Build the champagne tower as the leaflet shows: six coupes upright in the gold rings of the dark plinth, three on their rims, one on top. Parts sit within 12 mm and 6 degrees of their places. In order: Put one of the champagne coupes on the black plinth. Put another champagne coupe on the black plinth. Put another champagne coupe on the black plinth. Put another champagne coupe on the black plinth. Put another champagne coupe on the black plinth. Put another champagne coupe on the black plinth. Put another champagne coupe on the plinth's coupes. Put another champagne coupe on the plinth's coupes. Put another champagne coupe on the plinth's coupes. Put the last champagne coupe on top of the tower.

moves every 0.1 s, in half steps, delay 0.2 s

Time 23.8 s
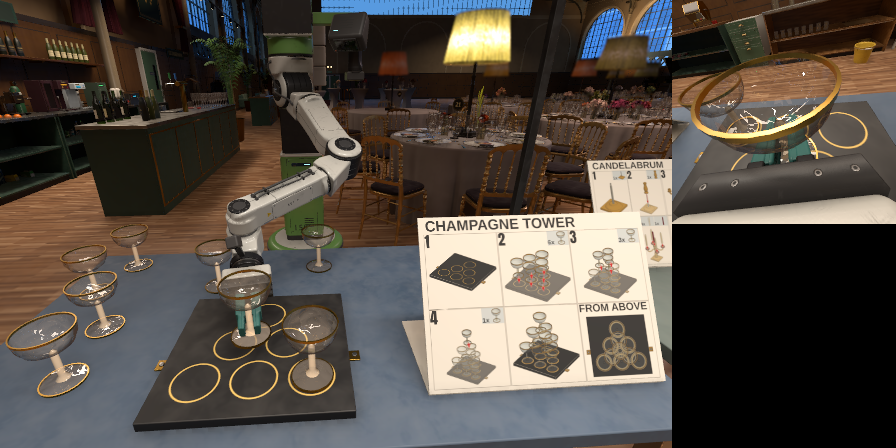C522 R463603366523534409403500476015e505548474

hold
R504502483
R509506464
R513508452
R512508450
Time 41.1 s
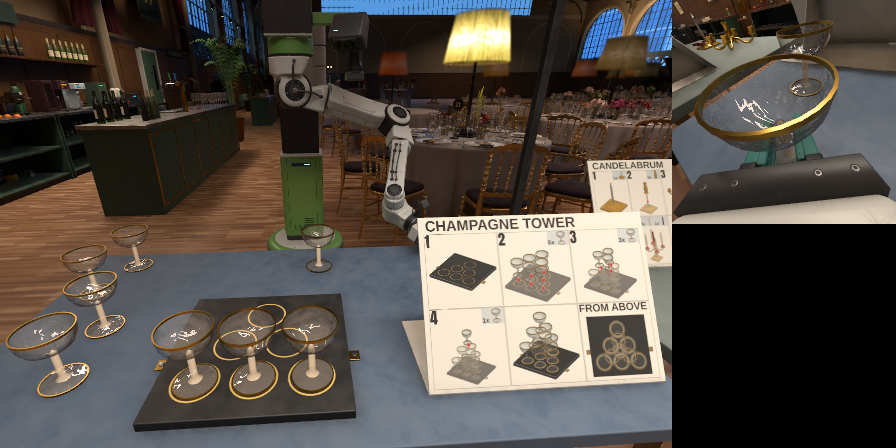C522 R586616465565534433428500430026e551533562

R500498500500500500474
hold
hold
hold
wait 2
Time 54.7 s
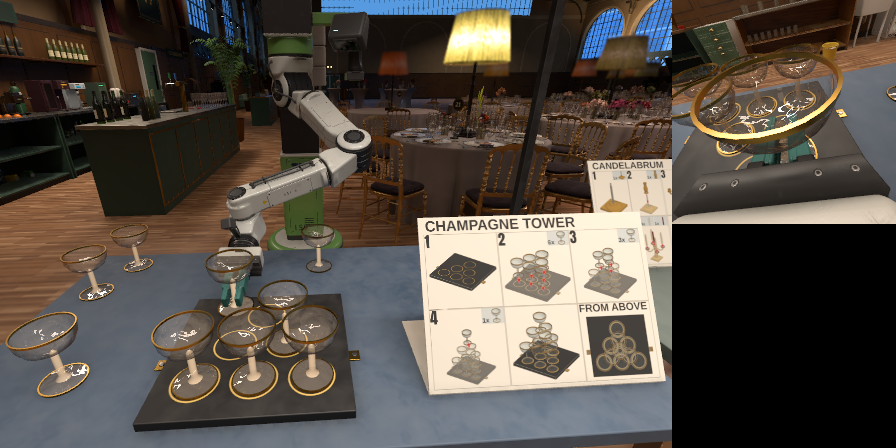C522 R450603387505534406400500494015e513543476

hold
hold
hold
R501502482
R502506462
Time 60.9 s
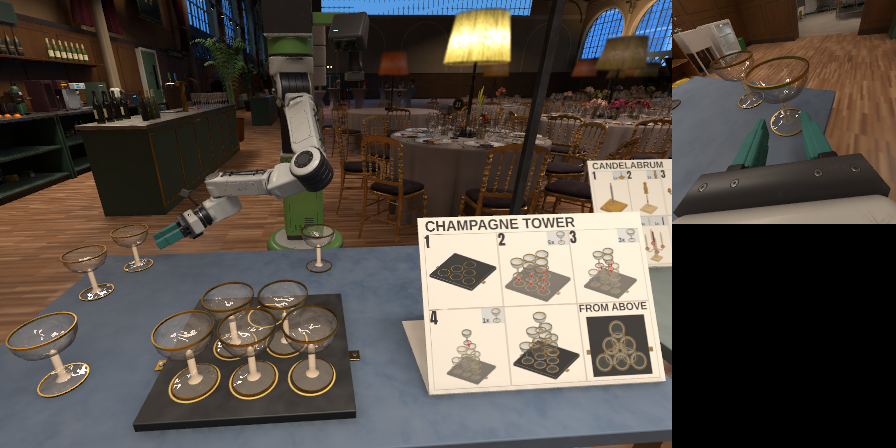C522 R365609468422534447444501583045e482555469

R452520467
R456518470502500499491
R462516474
R468514478500500500481
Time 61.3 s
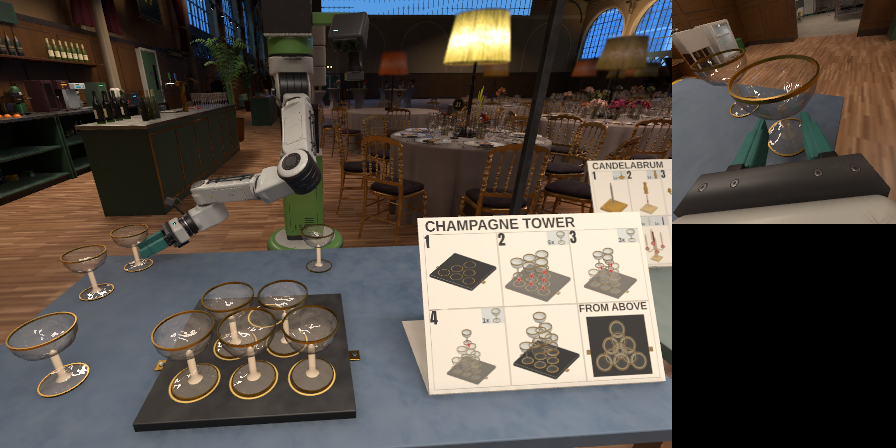C522 R355614461422534448444500583045e474556468

R476510484
R483506490
R491502495
hold
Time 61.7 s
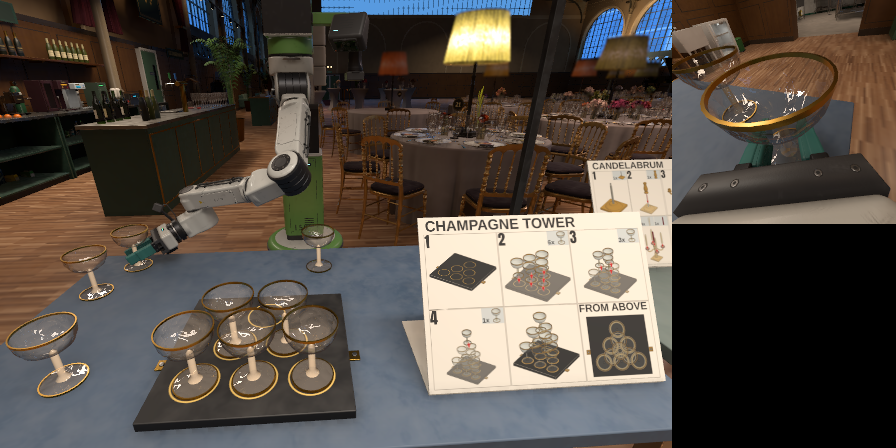C522 R350616458422534448444500583026e468557468

hold
R500500500499500498474
hold
R500500500500500500500
hold
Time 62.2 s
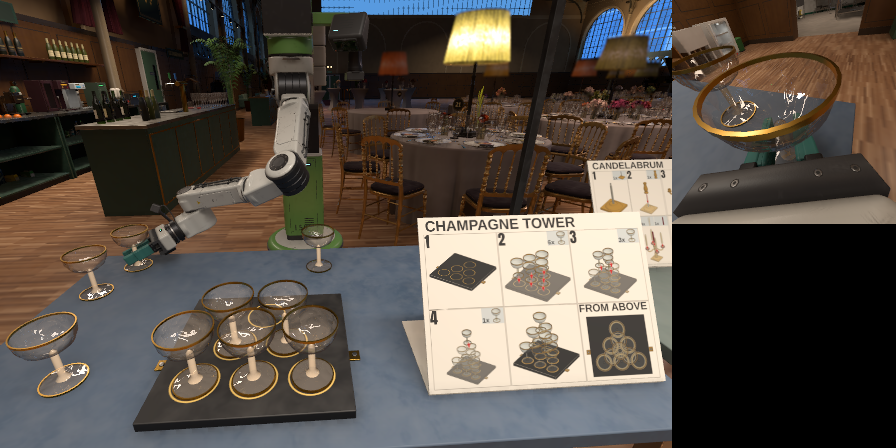C522 R349616457422534448444500583026e468557468

hold
hold
hold
hold
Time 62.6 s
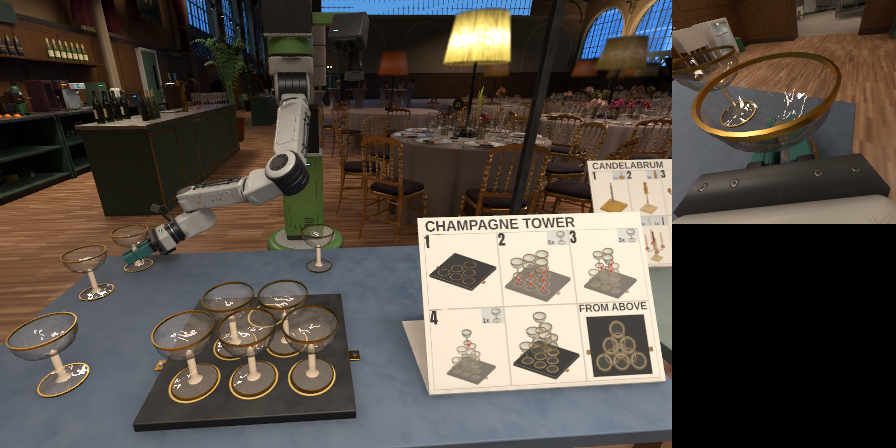C522 R349616457422534448444500583015e468557468

R500482500
R502464499
R511448496500496500500
R526446490500492500500
R551456477500486500500
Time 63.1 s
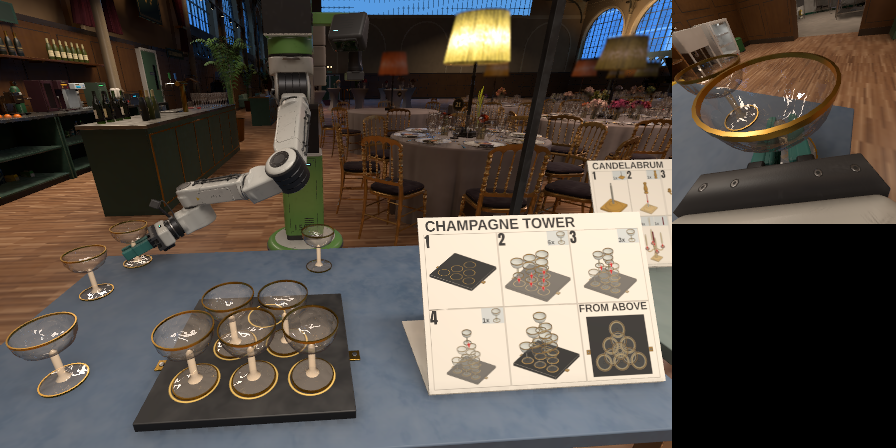C522 R350610457423534447443500582015e469553466

R576470463500480500500
R595484458500476500500
R604490454498472501500
R606496453498470501500
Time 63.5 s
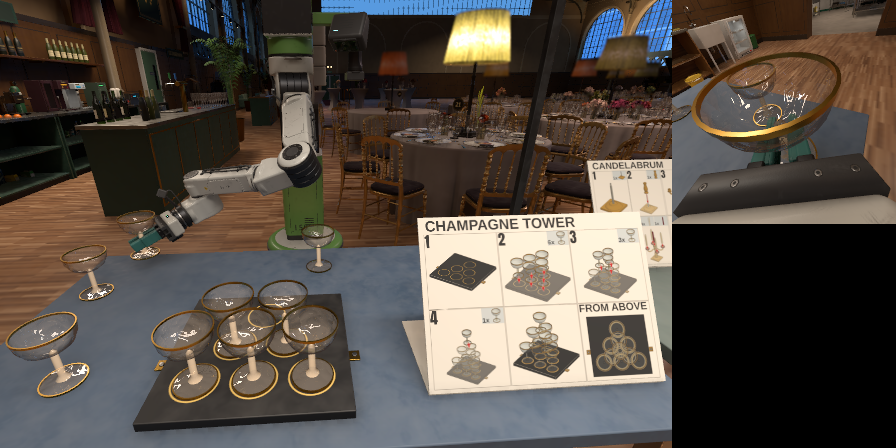C522 R365603451430535437433500574015e481550466

R606496453500470500500
R608498452500470500500
R608498452500470500500
R609500454500470500500
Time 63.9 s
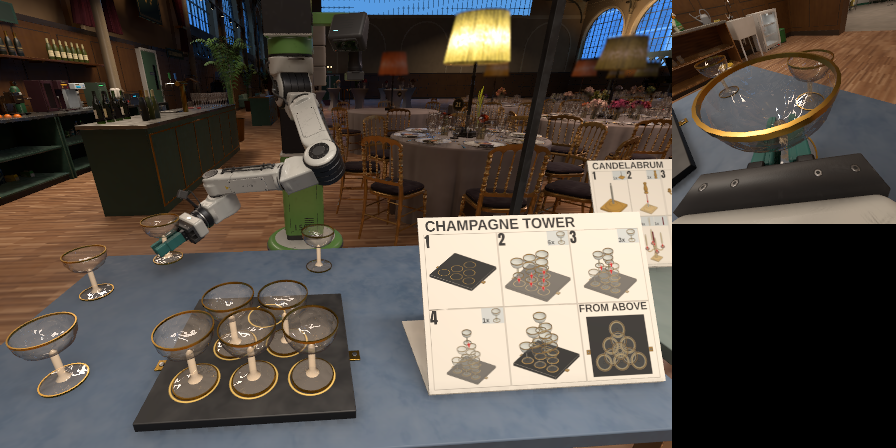C522 R387603440445534424419500559015e496550470

R609498454500470500500
R609500454500470500500
R609500454500470500500
R610498456500470500500
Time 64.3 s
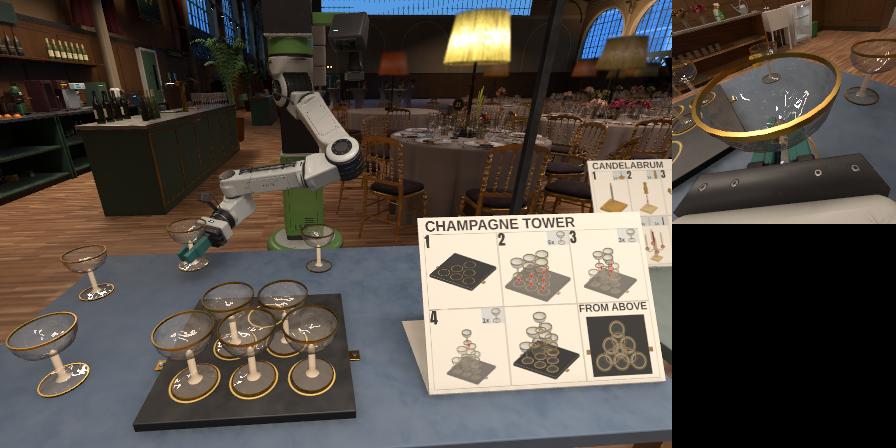C522 R410603431462534414408499540015e510548477

R610498456499472498500
R610500456499472498500
R610500456500470500500
R607498459500470500500
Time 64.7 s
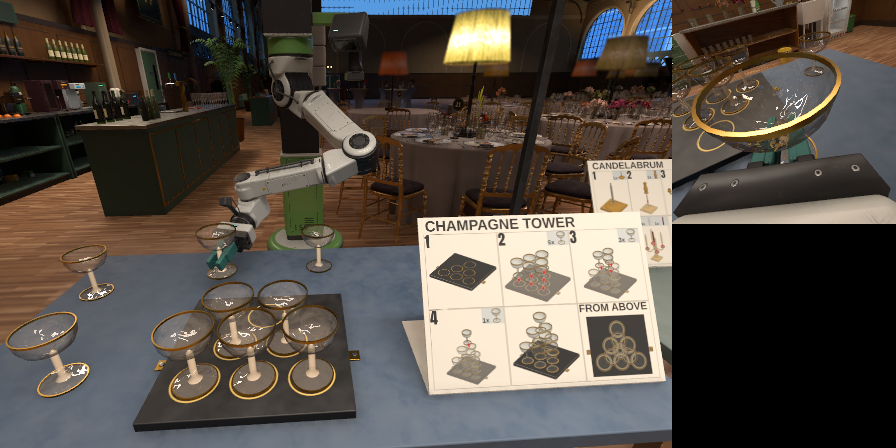C522 R433603421481534408402500521015e520545483

R599498462500472500500
R586498468500476500500
R571498474500482500500
R555498480500486500500
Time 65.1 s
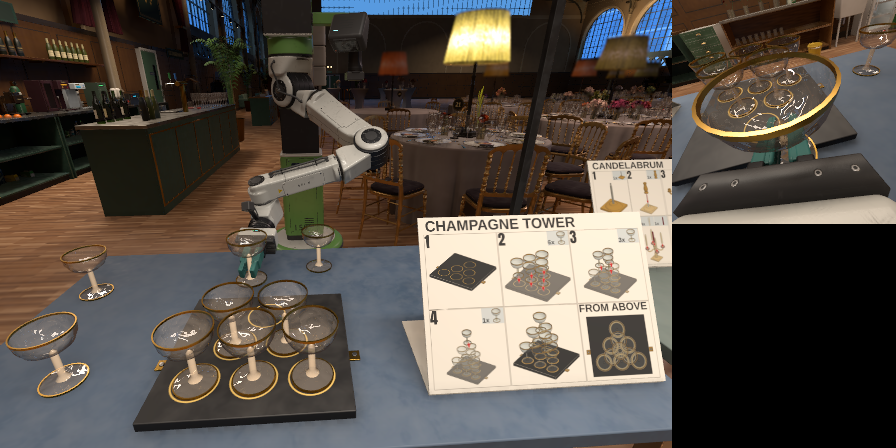C522 R453603413499534406400500501015e526543488

R537498485500490500500
R519500493
hold
hold
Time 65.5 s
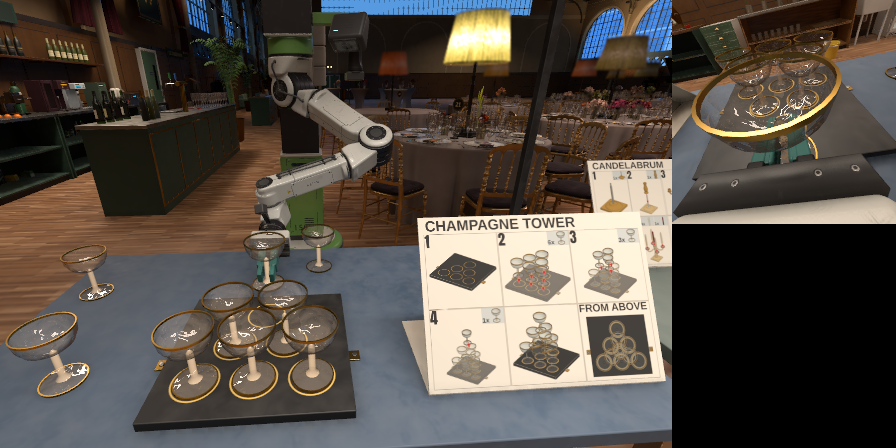C522 R462603410506534406400500493015e528542489

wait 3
R498498501
hold
R498498501
hold
hold
R501502482
R503506464
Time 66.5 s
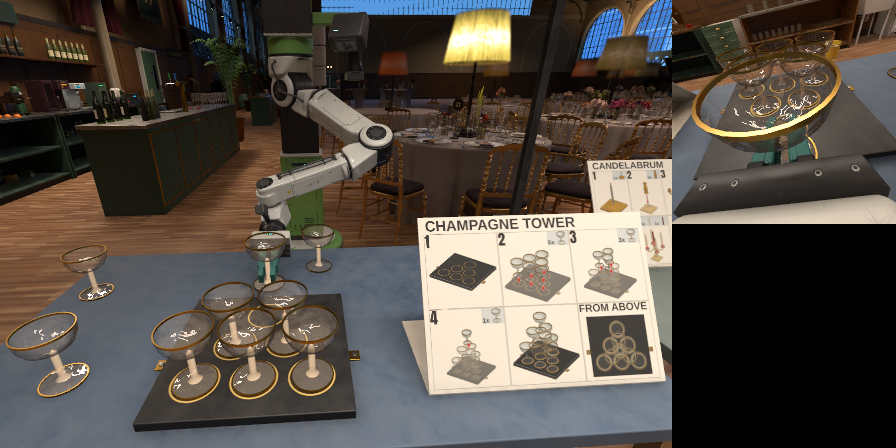C522 R462603410506534406400500494015e528542489

R504508451
R503508449
R504508451
R503512458499500498500
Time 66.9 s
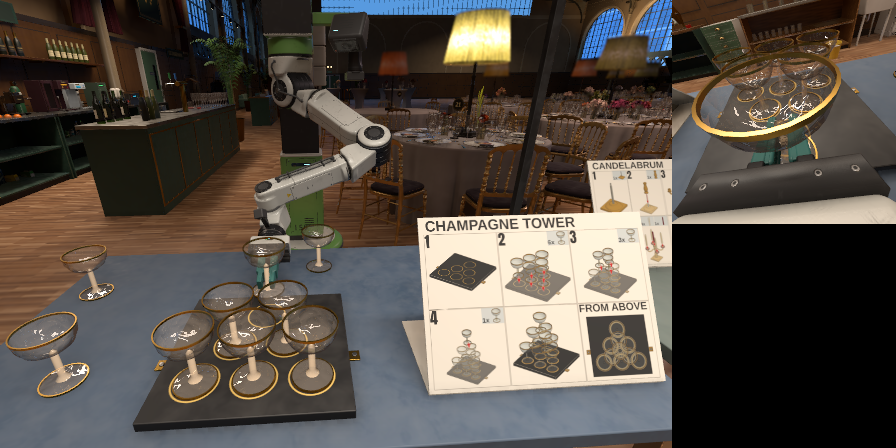C522 R462604402506534406400500493015e525542486

R504516468
R503518475
R502520484
R501520493
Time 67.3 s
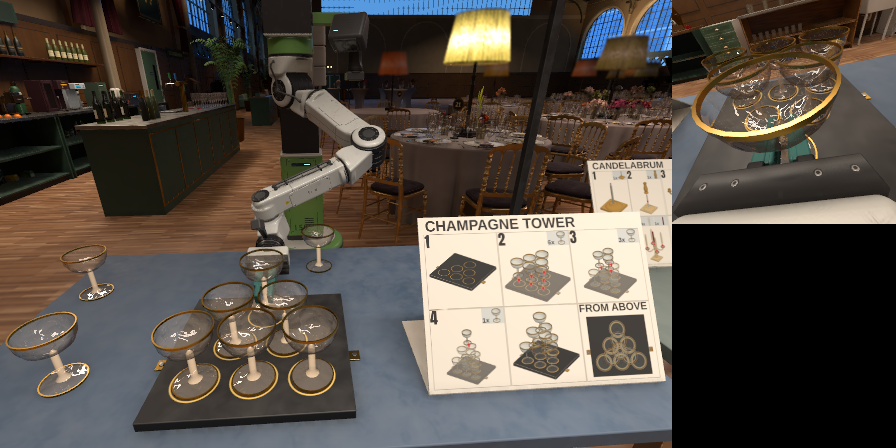C522 R463608394507534406400500493015e522543483

R500516500
R498510501500500500516
R498504501
hold
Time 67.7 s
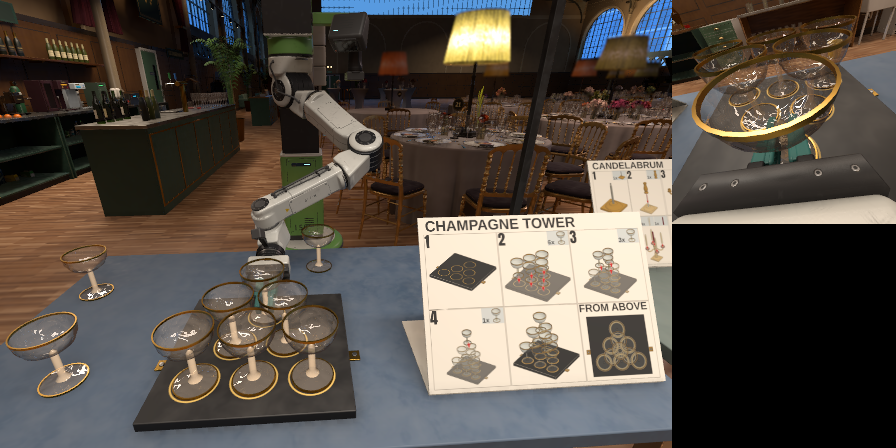C522 R463611392506534406400500493015e520545483

hold
hold
hold
hold
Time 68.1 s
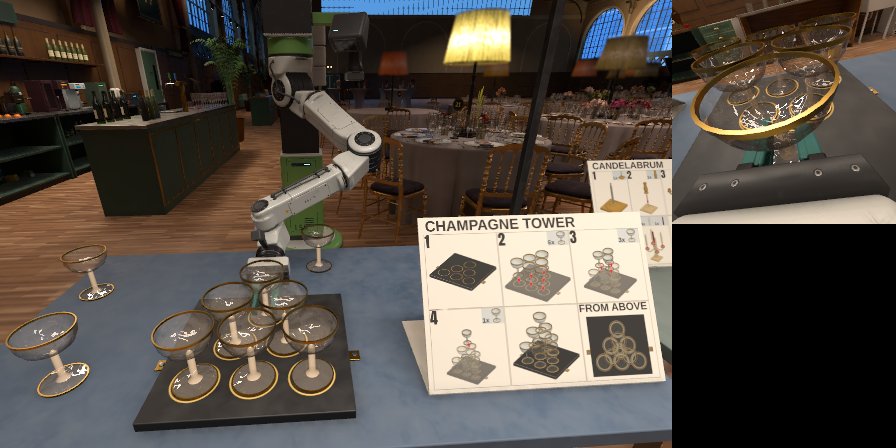C522 R463612392507534406400501493031e520545483

hold
R500500500
hold
R502500499
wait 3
R499494518500500500514
R497486536
R495478558
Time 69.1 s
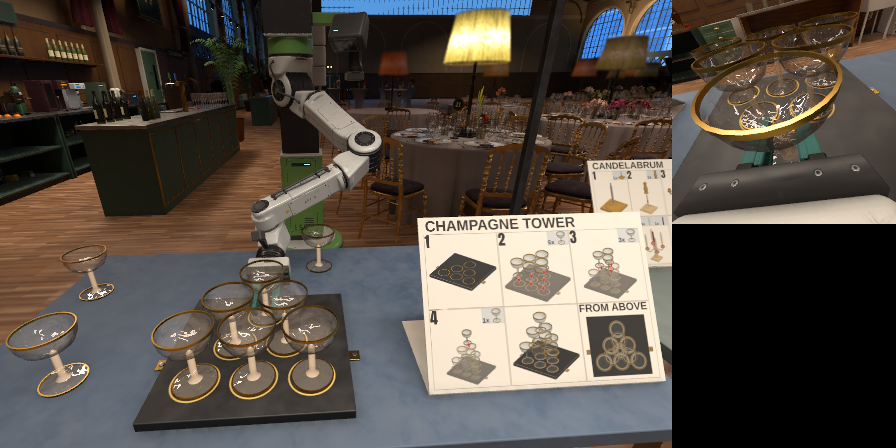C522 R463612392507534406400501493031e521545484

R495474573
R492470583
R494466582500498500500
R502458568500492500500
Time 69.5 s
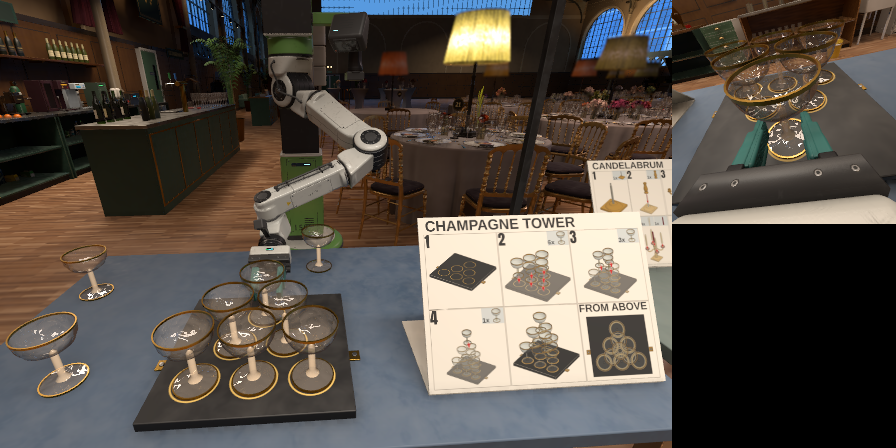C522 R462607405506534406400500493045e527544489

R511448549500484500500
R530436531500476500500
R551430519498470501500
R574438513498470501500e526486526
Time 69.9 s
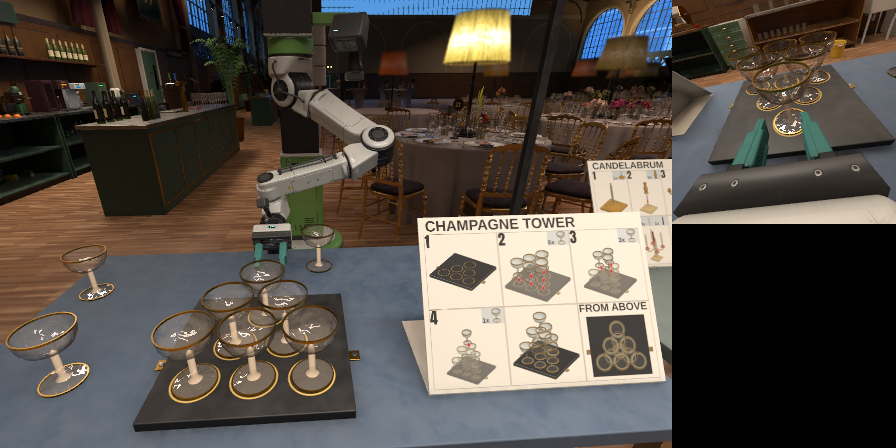C522 R463598418513534407401500486045e531542493

R591452513500474500500e538480541
R603470515500478500500
R607484515500484500500
R609496519500486500500
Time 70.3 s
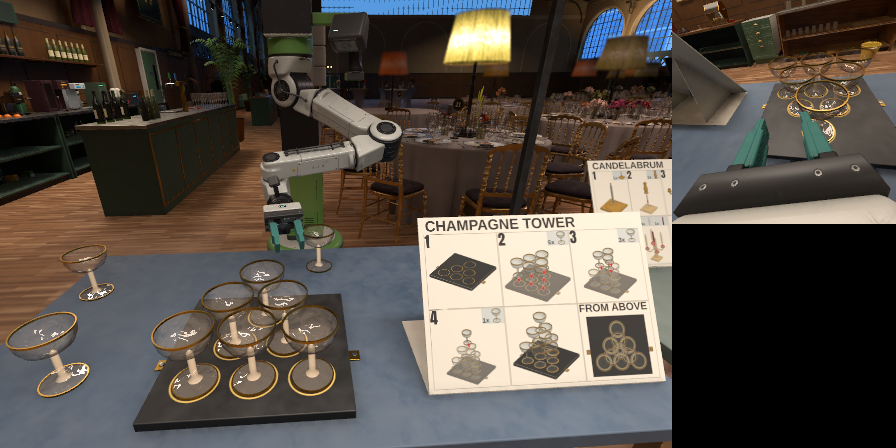C522 R480586421531534411406500467045e539538501

R610500521500488500500
R608508521500488500500
R608512523500486500500
R608516523500486500500
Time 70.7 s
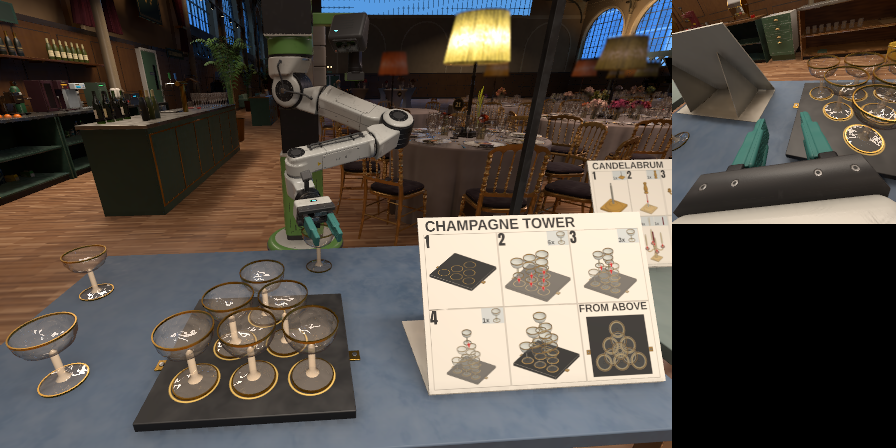C522 R502586425539534415409500458045e548530514

R607518526500488500500
R607522526500488500500
R606524527500486500500
R604526527500486500500
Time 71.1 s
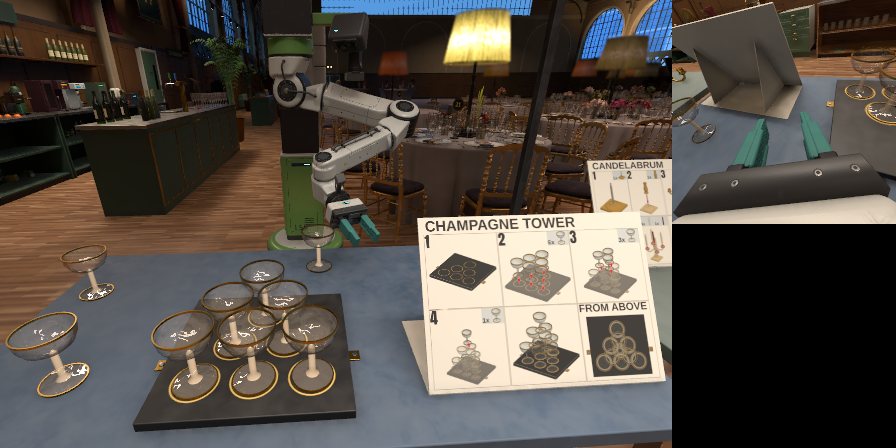C522 R525589430547534419413499450045e553526527

R604528527502488499500
R603530526500488500500
R603532526500488500500
R602534528500488500500
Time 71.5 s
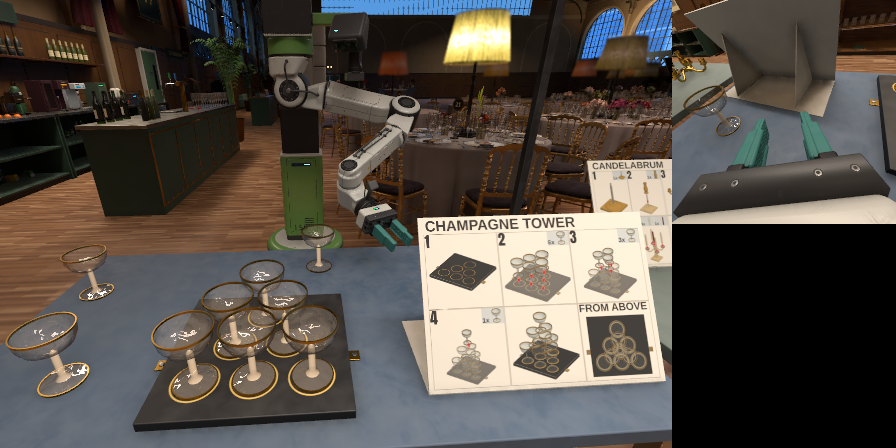C522 R547595435555534423419500442045e554524536

R601532526500488500500
R598530523500490500500
R592528521500490500500
R579526520500492500500
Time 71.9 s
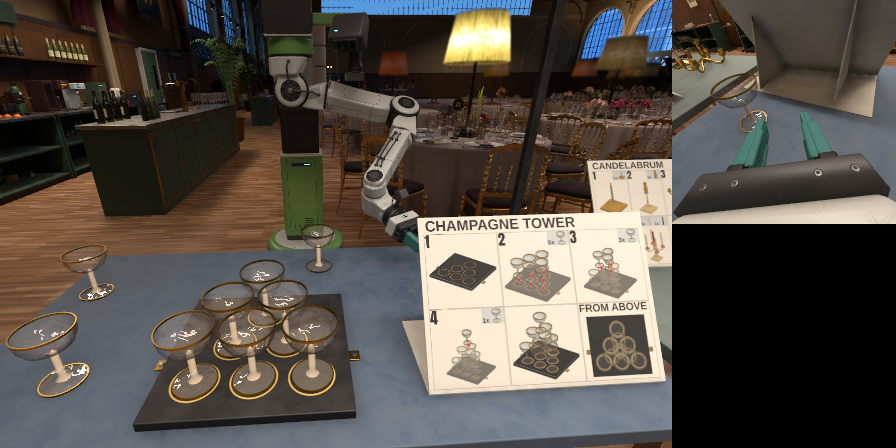C522 R568602440561534428424499435045e555526542

R564522515502494499500
R548516511502496499500
R533510506500496500500
R519504503
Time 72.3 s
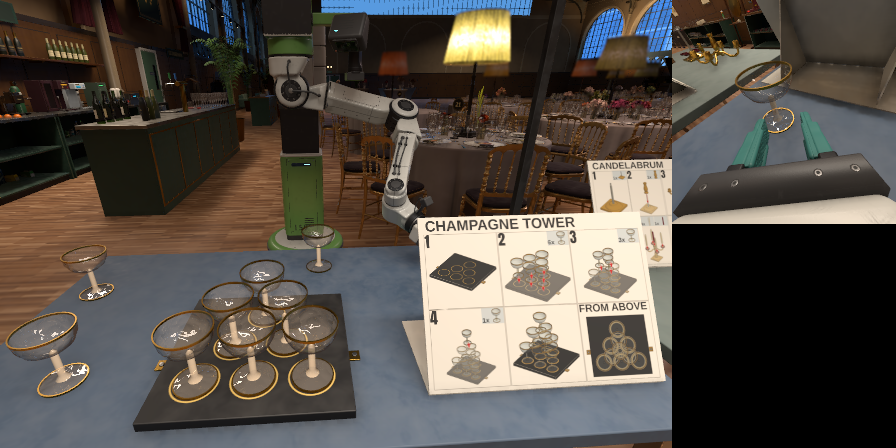C522 R584607444565534432427500431045e554527543

hold
hold
hold
hold
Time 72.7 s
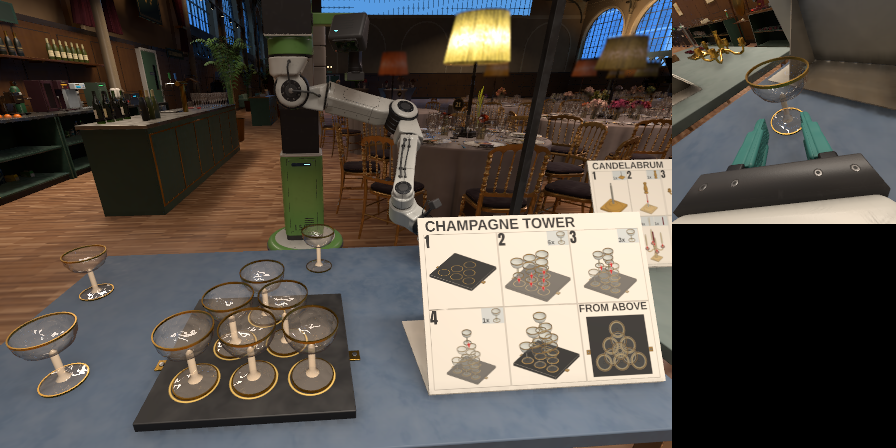C522 R588608444565534432428500430045e554528543

R515508483
R531516464
R543522451
R549524450501500502490
R548524453
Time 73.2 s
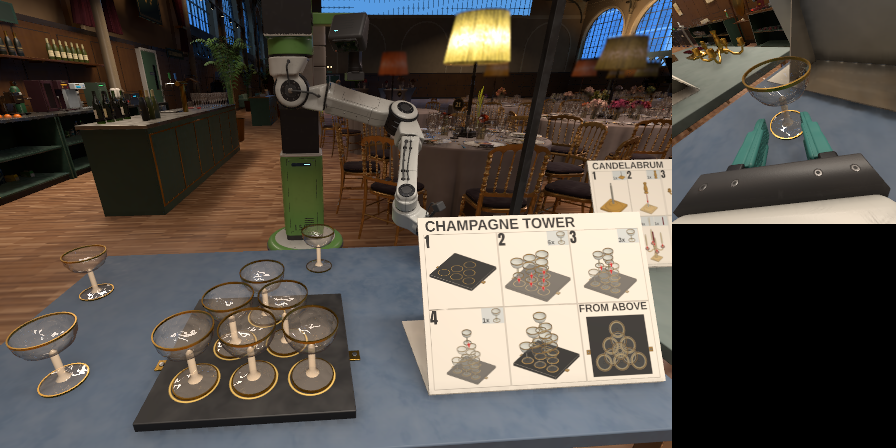C522 R592611439565534432428500430045e553531537

R540520460500500500481
R529514471
R520510479
hold
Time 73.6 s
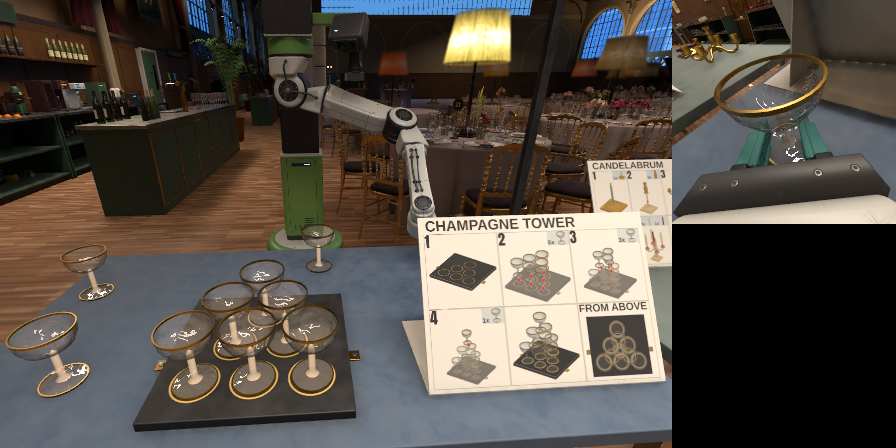C522 R601615430565534432428500430031e550535527

R503500497
hold
R500500500500500500473
hold
hold
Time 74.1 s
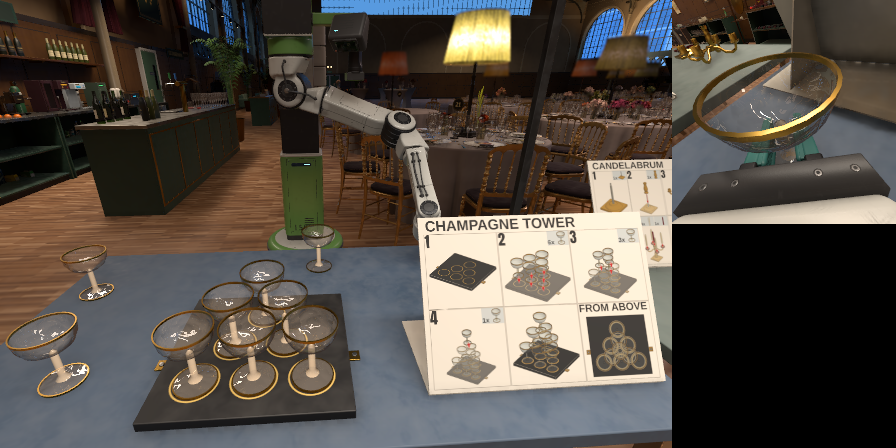C522 R603616428565534432428500430026e550536525

hold
hold
hold
hold
hold
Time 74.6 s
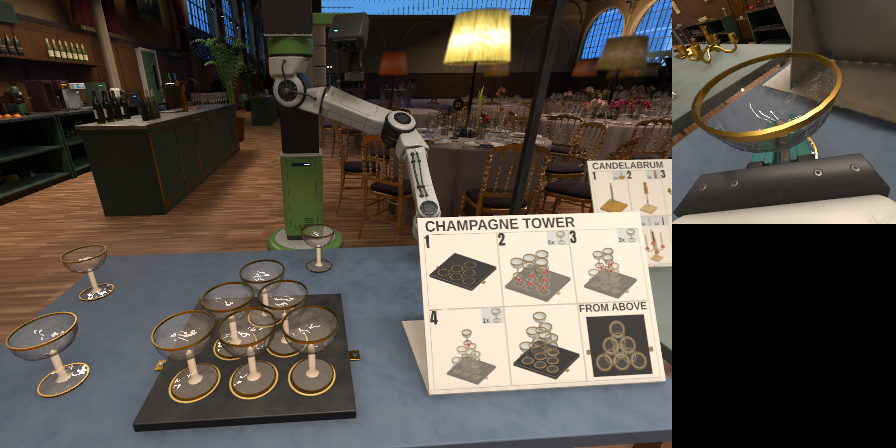C522 R603616428565534432428499430015e549536525

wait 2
R500480500
R497462499
R487444494
R468438489500502500500
R442438480500506500500
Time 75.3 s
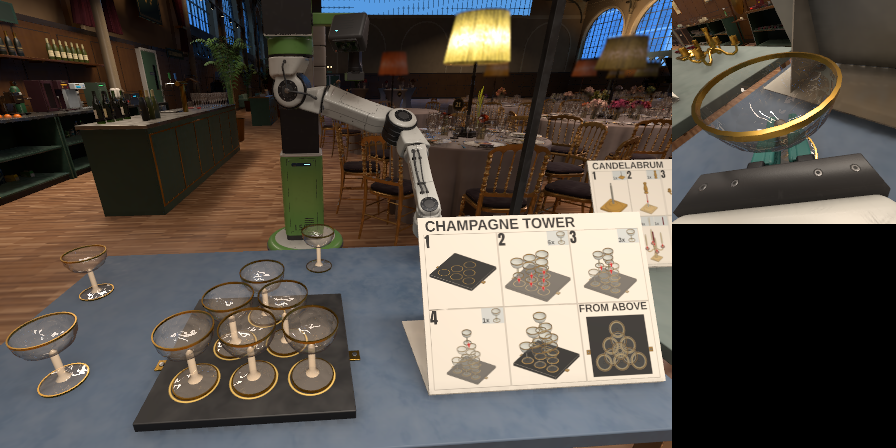C522 R602611428565534432428500430015e551530527

R420444472500508500500
R406452464500508500500
R402458464500506500500e500492494
R399462463500508500500e498504494
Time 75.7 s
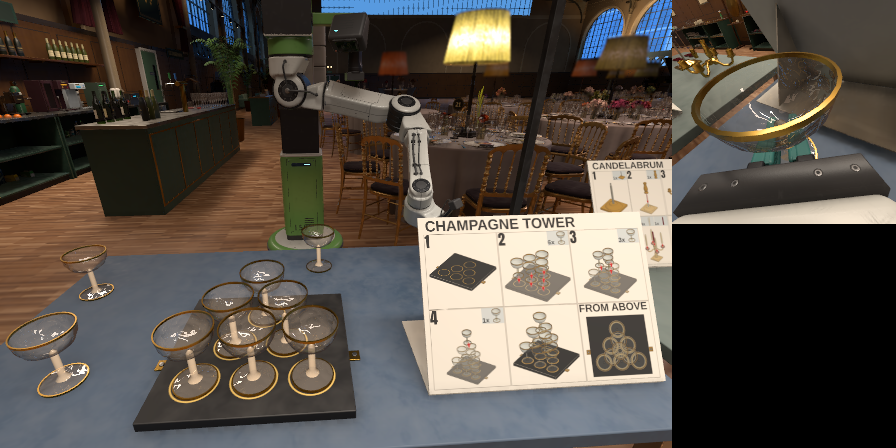C522 R589599423563534430425500433015e553521526

R397462464500508500500e496496480
R396464462500508500500
R396464462499508498500
R398466461499508498500e490518474
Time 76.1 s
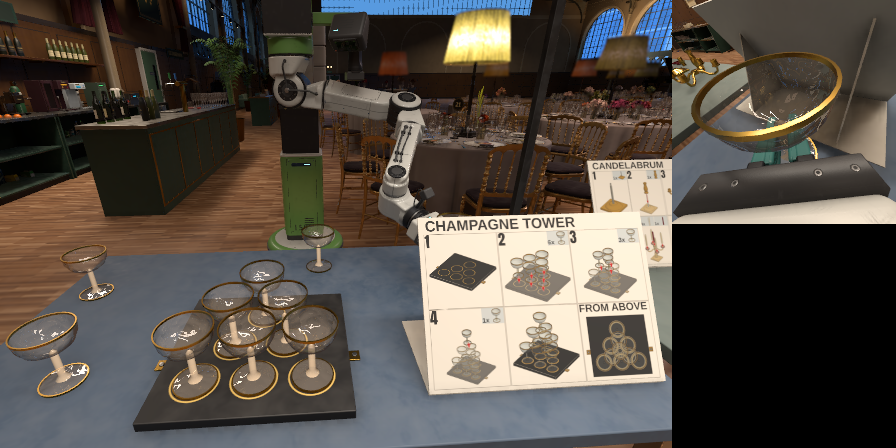C522 R568592416559535427422500437015e553520523

R397470459500508500500e486526471
R399472457498508501500
R396472456498508501500
R396474456500508500500
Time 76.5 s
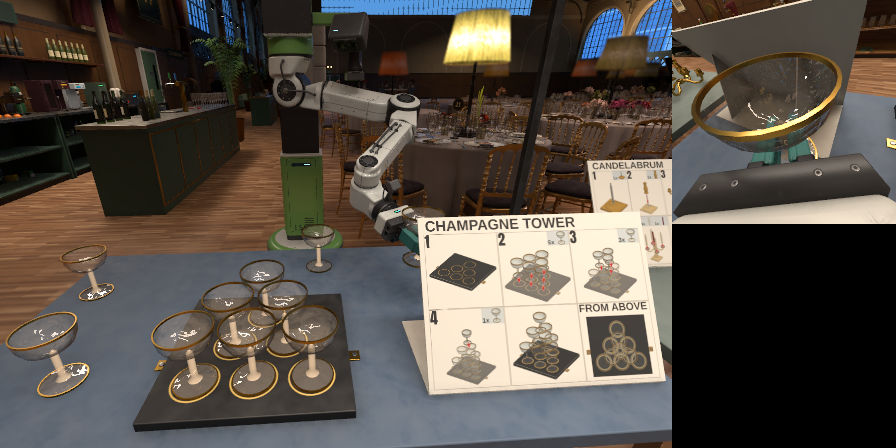C522 R546585408555534424419500442015e550523515

R398476455500508500500
R399478452500508500500
R399478452500508500500
R398480450500508500500
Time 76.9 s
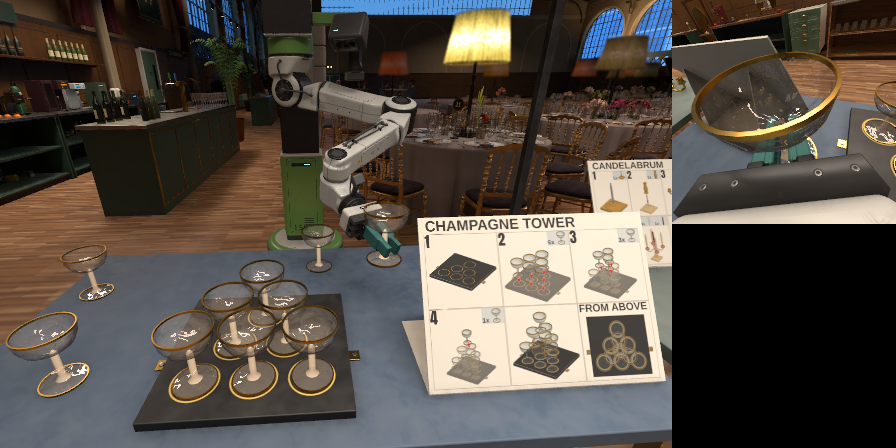C522 R525580398550534421415500447015e544524502

R398482450500508500500
R398484450500510500500
R399486452498510501500
R402490453498508501500
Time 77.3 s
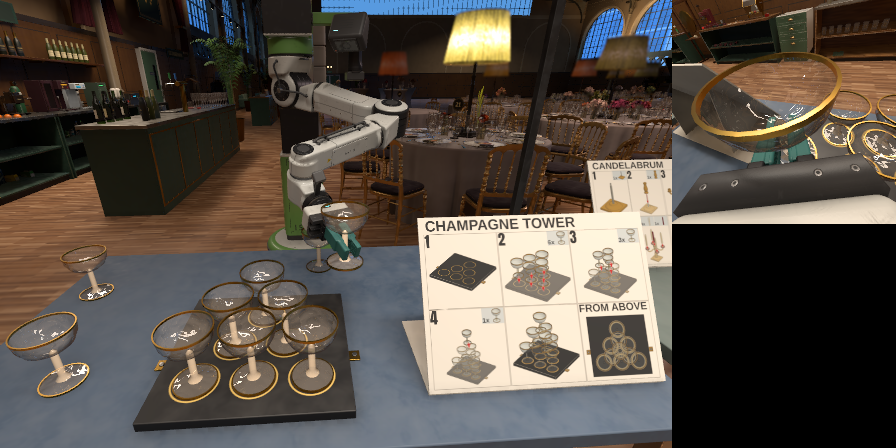C522 R504576388545534418412500452015e533525487

R404492454500508500500
R415494461500506500500
R431496467500506500500
R450498477
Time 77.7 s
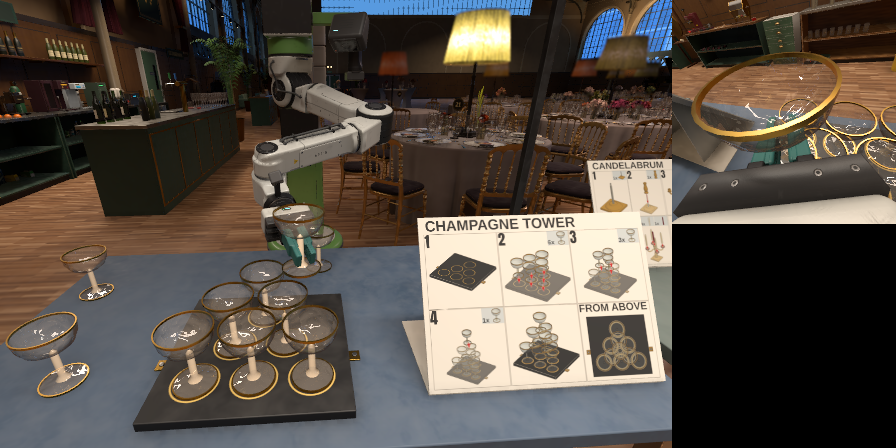C522 R483574378540534415410500457015e521527475

R465498484
R482498492500502500500
hold
hold
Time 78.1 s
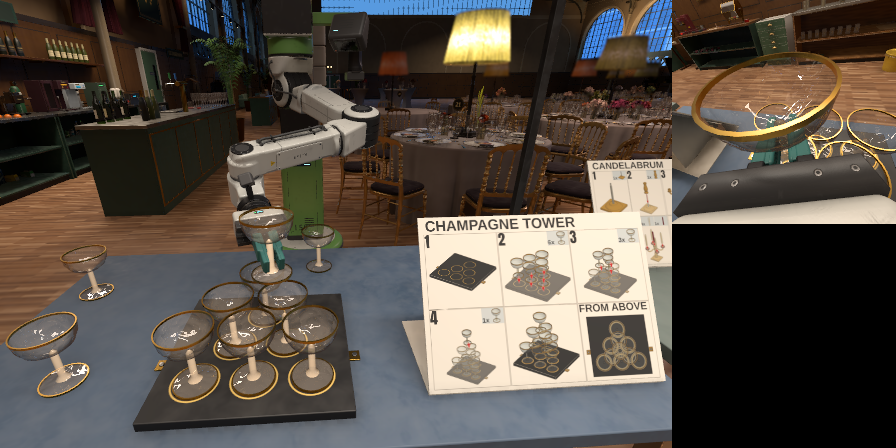C522 R474574374539534414409500459015e515527471

hold
R507502484
R515504468
R521508455
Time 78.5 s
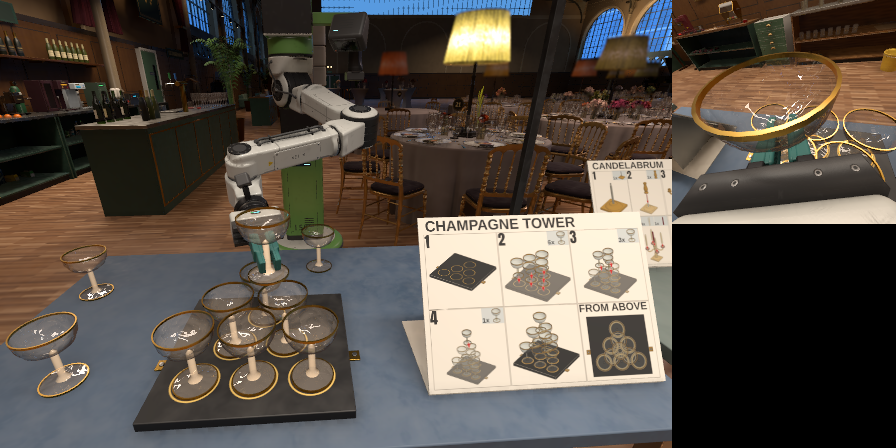C522 R473574373538534414409500459015e515527471

R523508454
R520510458
R517512463
R513516469
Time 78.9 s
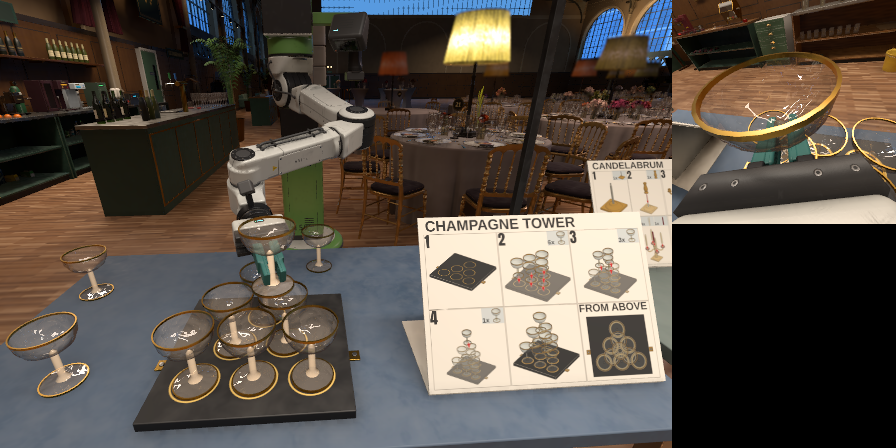C522 R478576364538534414409500459015e512528469

R510518477
R506520487
R502520495
R502516499
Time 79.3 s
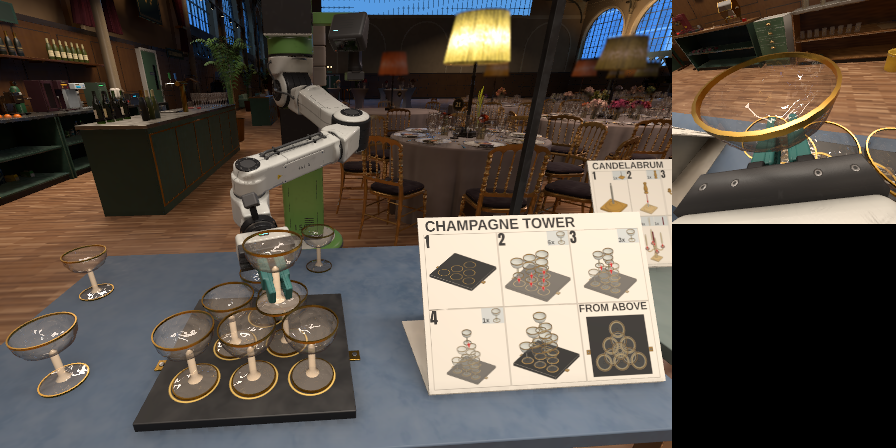C522 R480580358538534414409500459015e509530468

R500510500498500501517
hold
R498502501500500500500
hold
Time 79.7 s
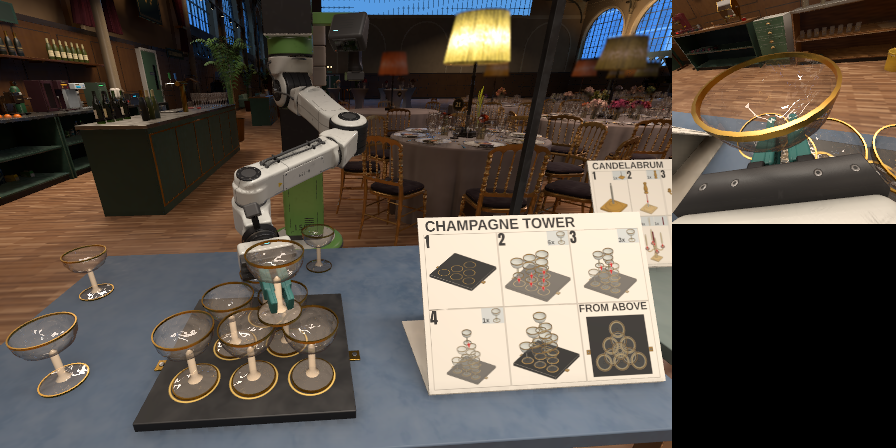C522 R481583358538534414409499459015e508532468

hold
R501498502
hold
hold
